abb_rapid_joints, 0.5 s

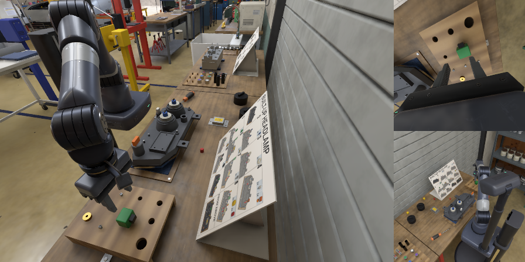R joints 57 55 51 0 75 -49, 388 -498 1005, 0 1 -100, -14 -99 -1, 49. Torso joints 561. Base. Camera 649 -701 1417, -20 76 -63, 97 23 -3
MoveAbsJ [56.7,55.2,50.6,0.3,74.8,-48.6], vmax, fine, tool0;
g_MoveTo 49.3;
Set_torso [561.1];
Set_base [0.0,0.0,0.0];

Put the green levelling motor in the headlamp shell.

MoveAbsJ [57.1,60.1,47.9,0.3,72.0,-55.7], vmax, fine, tool0;
g_MoveTo 52.3;
Set_base [0.1,0.1,0.0];
